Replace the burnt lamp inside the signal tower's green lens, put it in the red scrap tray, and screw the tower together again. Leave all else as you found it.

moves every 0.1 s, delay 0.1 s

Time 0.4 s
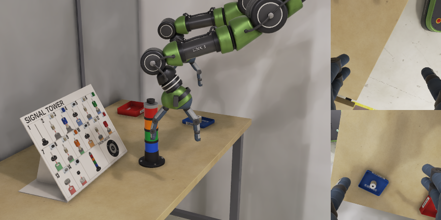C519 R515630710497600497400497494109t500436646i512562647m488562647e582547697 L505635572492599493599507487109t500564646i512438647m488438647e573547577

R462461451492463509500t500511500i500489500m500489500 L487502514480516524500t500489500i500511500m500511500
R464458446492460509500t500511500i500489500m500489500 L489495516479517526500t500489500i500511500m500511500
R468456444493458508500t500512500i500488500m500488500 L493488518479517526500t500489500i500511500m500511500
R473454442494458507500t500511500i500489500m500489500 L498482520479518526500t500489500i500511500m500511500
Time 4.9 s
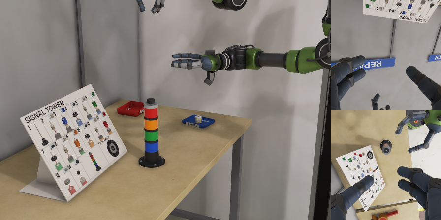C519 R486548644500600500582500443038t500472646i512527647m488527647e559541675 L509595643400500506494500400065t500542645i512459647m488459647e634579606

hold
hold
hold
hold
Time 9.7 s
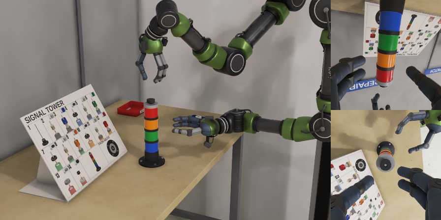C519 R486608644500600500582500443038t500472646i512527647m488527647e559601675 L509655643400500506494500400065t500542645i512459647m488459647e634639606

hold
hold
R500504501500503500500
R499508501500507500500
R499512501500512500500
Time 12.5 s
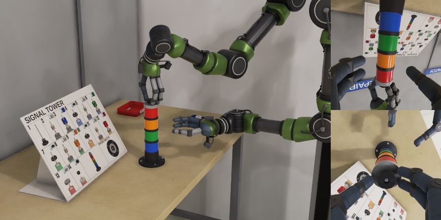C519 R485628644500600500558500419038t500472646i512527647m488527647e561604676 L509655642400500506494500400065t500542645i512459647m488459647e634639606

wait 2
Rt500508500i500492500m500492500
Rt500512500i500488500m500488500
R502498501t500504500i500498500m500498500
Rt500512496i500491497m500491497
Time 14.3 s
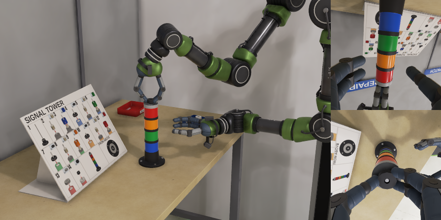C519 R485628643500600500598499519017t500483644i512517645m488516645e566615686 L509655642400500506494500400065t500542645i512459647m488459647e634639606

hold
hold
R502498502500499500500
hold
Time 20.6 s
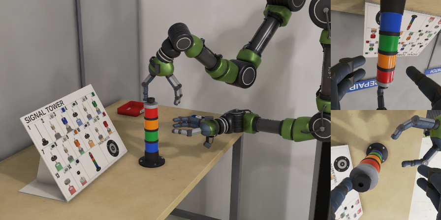C519 R495627638500600500594500465104t500437645i512558647m488558647e570614679 L509655643400500506494500400065t500542645i512459647m488459647e634639606

R519498481499503500500t500502500
R524499491500504500500t500504500
R524499502500505500500t500507501
R522499513500506500500t500509502
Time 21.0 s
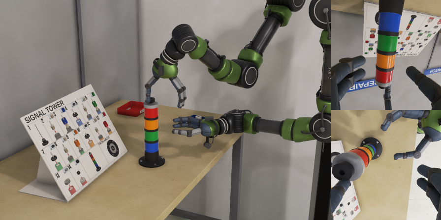C519 R500627632500600500593500462105t500436644i512558647m488558647e573614676 L509655642400500506494500400065t500542645i512459647m488459647e634639606

R514499522500507500500t500508501
R504500528500508500500t500504501
R491500523500507500500
R482500515500506499500t500498500
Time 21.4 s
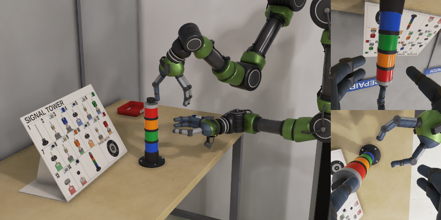C519 R503627640499600499590500456094t500448646i512558647m488558647e574617680 L509655643400500506494500400065t500542645i512459647m488459647e634639606

R477500504501505499500t500495499
R476500494500505500500t500493499
R480499484500504501500t500492499
R487499475500503501500t500494499
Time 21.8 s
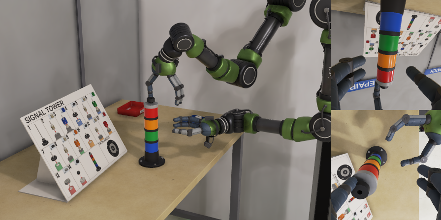C519 R495627640500600500586500449101t500440645i512558647m488558647e569613678 L509655643400500506494500400065t500542645i512459647m488459647e634639606

R499499473500503500500
R509498475500504500500
R518498482499504500500t500503500
R523499490500504500500t500505501
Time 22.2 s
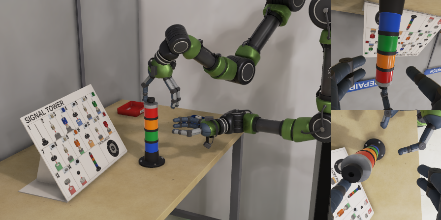C519 R495627632500600500584500446108t500433644i512558647m488558647e568609674 L509655642400500506494500400065t500542645i512459647m488459647e634639606

R524499502500505500500t500508502
R523499513501506500500t500510502
R515499524500507500500t500509502
R505500527500508500500
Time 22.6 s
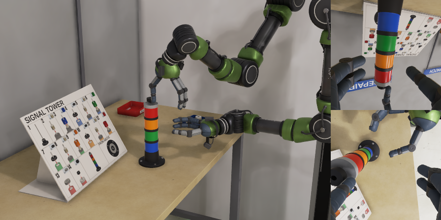C519 R502627633499600500582501443097t500444646i512558647m488558647e572613675 L509655642400500506494500400065t500542645i512459647m488459647e634639606

R491500522500507500500
R481501514500506499500t500498500
R477500503500505499500t500496499
R475499498500506500500
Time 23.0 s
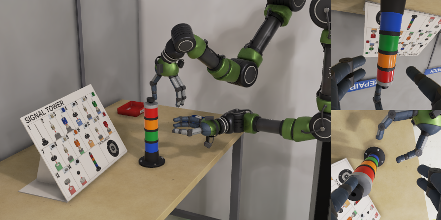C519 R497627639500600500577500436098t500444646i512558647m488558647e569612677 L509655643400500506494500400065t500542645i512459647m488459647e634639606

R469499505500510501500t500497499
R465499518500515501500
R472499521500513500500
hold
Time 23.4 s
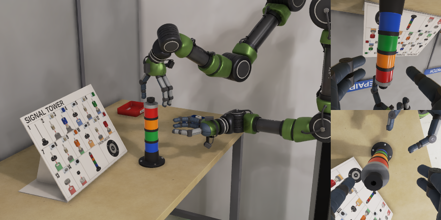C519 R486627642500600500568500426101t500441645i512558647m488558647e562606677 L509655642400500506494500400065t500542645i512459647m488459647e634639606

R496499506
hold
hold
hold
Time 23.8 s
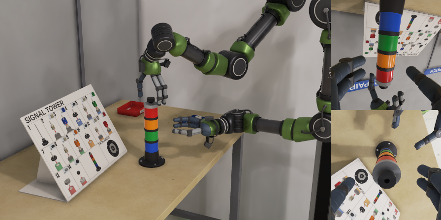C519 R485627644500600500566500425101t500441645i512558647m488558647e561605677 L509655642400500506494500400065t500542645i512459647m488459647e634639606

Rt500522501i500481500m500481500
Rt500535500i500470500m500469500
Ri500471500m500471500
Rt500518499i500480499m500480499
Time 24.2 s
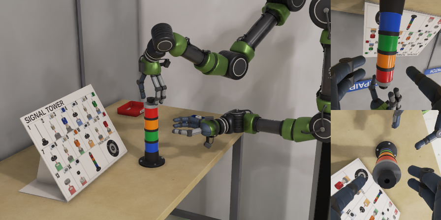C519 R485627644500600500566500425047t500469646i512534647m488533647e561605677 L509655643400500506494500400065t500542645i512459647m488459647e634639606

Ri500489500
Rm500495500
hold
hold
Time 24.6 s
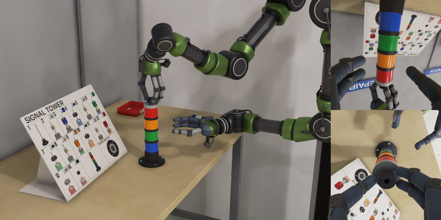C519 R485627644500600500566500425030t500476645i512523647m488523647e561605677 L509655643400500506494500400065t500542645i512459647m488459647e634639606

hold
Rt500504500i500495500m500495500
Ri500494500m500494500
Rt500504500i500494500
Rt500501500i500499500m500499500
Rt500510496i500492497m500493497
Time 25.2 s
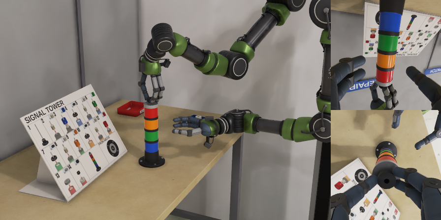C519 R485627644500600500566500425024t500478646i512519647m488519647e561605677 L509655642400500506494500400065t500542645i512459647m488459647e634639606

Rt500520492i500485494m500485494
R501499501500497500500t500526487i500480491m500480491
R501499500500479500500t500524489
R501499500499458500500i500479491m500480492
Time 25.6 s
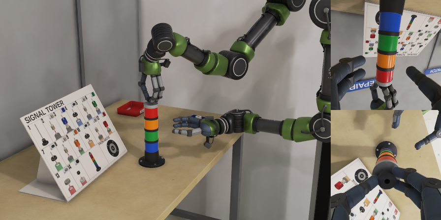C519 R485627644500600500568500426020t500481644i512518647m488518646e562606677 L509655642400500506494500400065t500542645i512459647m488459647e634639606

R502499500499442500500
R502498501499440501500 L500500501
R502494501500456501500 L496506500
R502488502500476501500 L490513499
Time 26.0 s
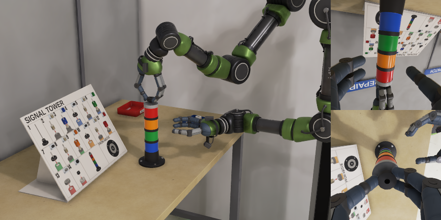C519 R485627644501600500598499478020t500481644i512518646m488517646e565612683 L509655643400500506494500400065t500542645i512459647m488459647e633639606

R504484506 L479518499
R506485512 L469518500
R508497524499502500500 L462513502
R509512534500503500500 L462508502
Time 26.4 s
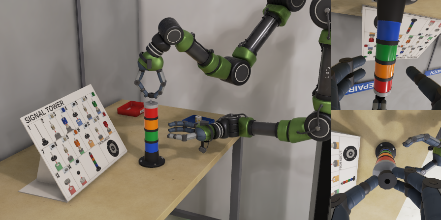C519 R486622646500600500600500492020t500481644i512518646m488518646e565613685 L501661642400500506494500400065t500542645i512459647m488459647e626639611

R507528543500504500500 L468503502
R504538547500505500500 L474500502
R499546547500506500500 L480499502
R494549545500506500500 L485499501
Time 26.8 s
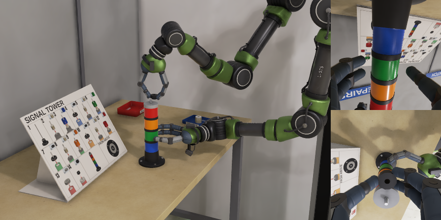C519 R488632660500600500599500487020t500481644i512518646m488518646e571622694 L490663643400500506494500400065t500542645i512459647m488459647e618639616

R489552542500506500500 L491499501
R485553539500507500500 L496499500
R482554536500507500500
R479554533500506501500
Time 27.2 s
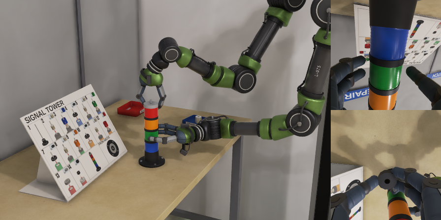C519 R484649674500600500598499479020t500481644i512518646m488518646e575626702 L487662643400500506494500400065t500542645i512459647m488459647e616638617

R476555530500506501500
R474555527500506501500
R474553522501505501500
R478551517501504501500
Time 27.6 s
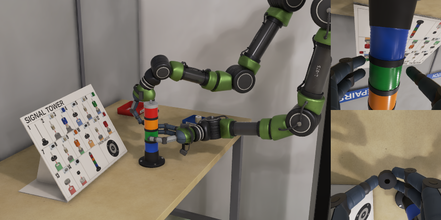C519 R475668684500600499596499472020t500481644i512518646m488518646e573625705 L487662643400500506494500400065t500542645i512459647m488459647e616638617

R485543510
R492535505500502501500
R497525501 L501499500
R500518500
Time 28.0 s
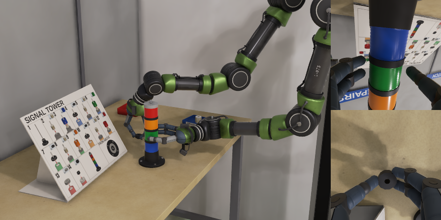C519 R470683687500600500595500469020t500481644i512518646m488518646e570624705 L487662643400500506494500400065t500542645i512459647m488459647e616638617

hold
R501504500
hold
hold
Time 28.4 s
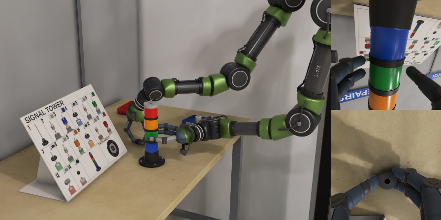C519 R470686687500600500595500469020t500481644i512518646m488518646e570624705 L487662643400500506494500400065t500542645i512459647m488459647e616638617

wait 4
L500500500
hold
hold
hold
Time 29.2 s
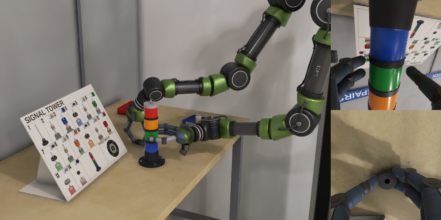C519 R470686687500600500595500469020t500481644i512518646m488518646e570624705 L487663643400500506494500400065t500542645i512459647m488459647e616638617

Rt500517493i500483493m500485494 Lt500496500i500504500m500504500
R501499499t500506498i500494498m500495498 Lt500488500i500512500m500512500
Rt500499500i500501500m500501500 L501498500t500488500i500512500m500512500
Rt500498500i500502500m500502500 Lt500499500i500501500m500501500
Rt500497500i500503500m500503500 Lt500494499i500505499m500505499
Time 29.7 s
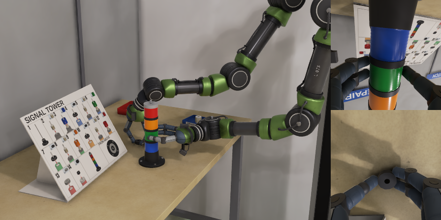C519 R470686687500600500595500469024t500479644i512520647m488520646e570624705 L487662643400500506494500400047t500532646i512468647m488468647e616638617

Rt500497500i500504500m500504500 L501499499t500484495i500512497m500512497
Rt500492501i500509500m500508500 Lt500472490i500522494m500522494
Rt500494501 Li500521494m500521494
Rt500495501i500505500 Lt500475492i500523494m500523494
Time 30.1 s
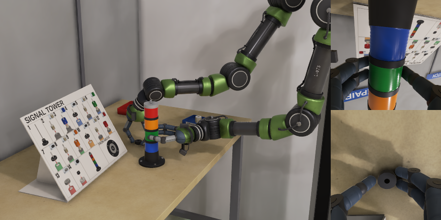C519 R470686687500600500595500469038t500472645i512528647m488527646e570624705 L486662643400500506494500400043t500529644i512469646m488469646e616638617

Lt500476492
L501499500
L500495500
L500490501
L500482501
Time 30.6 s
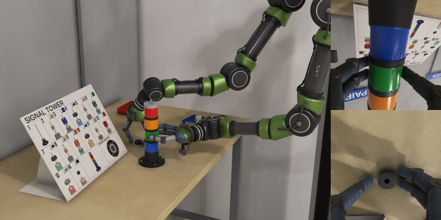C519 R470686687500600500595500469040t500471645i512528647m488528646e570624705 L486661643400500506494500400042t500529644i512469646m488469646e616638617

L500475501
L500467500
L501461500
L501457500
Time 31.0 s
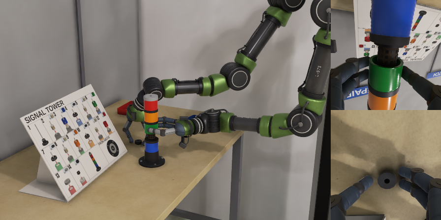C519 R470686687500600500595500469040t500471645i512528647m488528646e570624705 L486652643400500506494500400042t500529644i512469646m488469646e618638616

L501455500
L501454500
R501497500 L501454500
R501488500 L501456500
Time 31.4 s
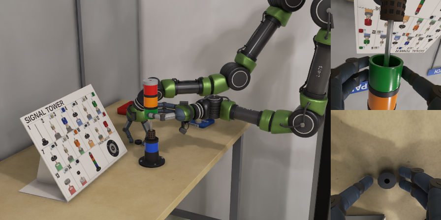C519 R470686687500600500595500469040t500471645i512528647m488528646e570624705 L486637643400500506494500400042t500529644i512469646m488469646e619639615

R502476499498501501500 L502459499
R507461494494503503500 L504464495500499501500
R515451488490505505500 L507471491500498501500
R524448480485508507500 L512480484500497501500
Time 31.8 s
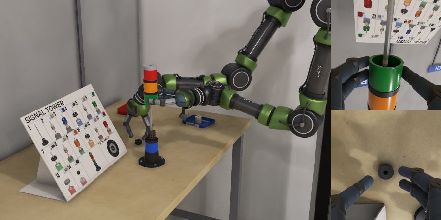C519 R471676685497600495594501466041t500471645i512528647m488528646e573626706 L487625642400500505495500400042t500529644i512469646m488469646e618639616

R531450474482510509500 L516487478500496500500
R535455469480511509500 L522493470500495500500
R536460465480511510500 L526496465500494500500
R536464461480511510500 L531498460500493500500
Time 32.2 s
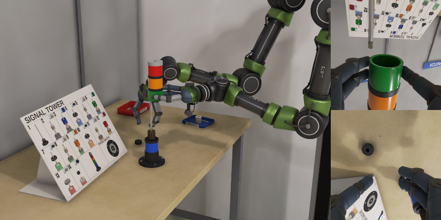C519 R483659674482594472588503453041t500471645i512528647m488528646e585632708 L494622631400500499501500400042t500529644i512469646m488469646e624639612

R536468458480510510500 L535499459500492501500
R531476455482509508500 L536499460500491501500
R523485454484508507500 L534499465500492501500
R511496461488506505500 L529499471500493500500
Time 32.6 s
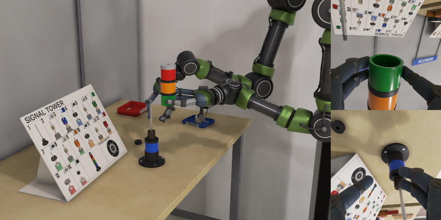C519 R492651660471586458583501444041t500471645i512528647m488528646e595635708 L505622620400500491509500400042t500529644i512469646m488469646e635639607

R502503472492504503500 L524499477500494500500
R499505485 L519499483
L514499489500497500500
L509499494
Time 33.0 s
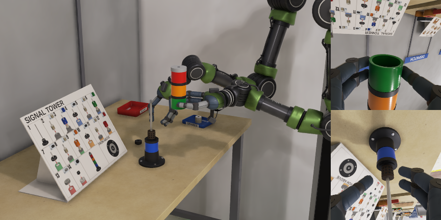C519 R492652653467582453581500441041t500471645i512528647m488528646e596635707 L511622613401500486514500401042t500529644i512469646m488469646e642638604

hold
hold
hold
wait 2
R496506494500500501500
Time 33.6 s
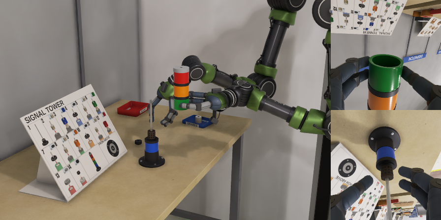C519 R492652653467582453581500442041t500471645i512528647m488528646e596635707 L512622612401500485515500401042t500529644i512469646m488469646e642638604

R491512487
R487517481
R487517480
R489515483
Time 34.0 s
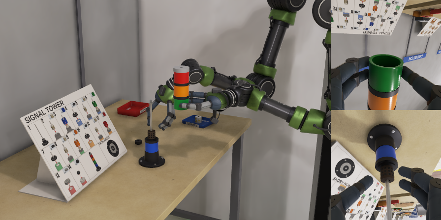C519 R489656649466582453581500442041t500471645i512528647m488528646e594634705 L512622612401500485515500401042t500529644i512469646m488469646e642638604

R492512487
R495506492 Lt500477493i500523493m500523493
hold
hold
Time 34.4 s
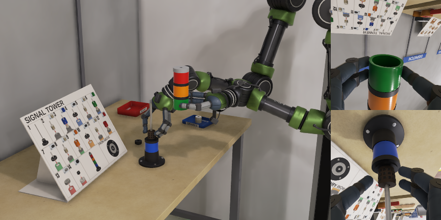C519 R486660644466582453581500442041t500471645i512528647m488528646e592633703 L512622612401500485515500401042t500529644i512469646m488469646e642638604

hold
Rt500504500i500496500m500496500
Rt500512500i500488500m500488500
hold
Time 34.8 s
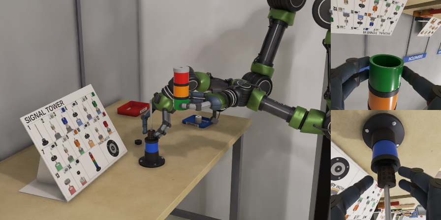C519 R486660644466582453581500442033t500475645i512525647m488524646e592633703 L512622612401500485515500401042t500529644i512470646m488470646e642638604

Rt500503499i500497499m500498499
Rt500501500i500499500m500498500
R501499501t500504499i500497499
Rt500507498i500494499m500495499
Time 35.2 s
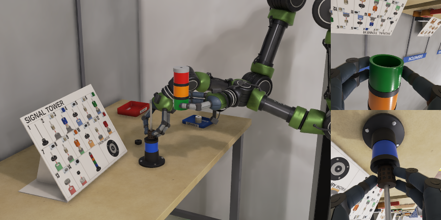C519 R486660644466582453581500442023t500480645i512520647m488520646e592633703 L512622612401500485515500401042t500529644i512470646m488470646e642638604

Rt500510497i500492498m500493498
R501498500m500493498
R501491501
R501482501
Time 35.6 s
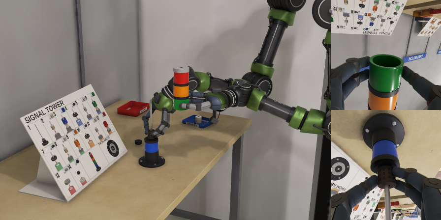C519 R486660644466582453581500442020t500481645i512519647m488519646e591633703 L512622612401500485515500401042t500529644i512470646m488470646e642638604

R501470501
R501460500
R501452500
R501449500
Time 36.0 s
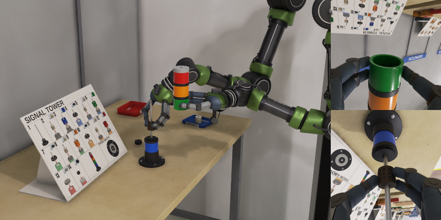C519 R486648644466582453581500441020t500481645i512519647m488519646e589632701 L512622612401500485515500401042t500529644i512470646m488470646e642638604

R501448501
R501448501
R501450501
R501453502
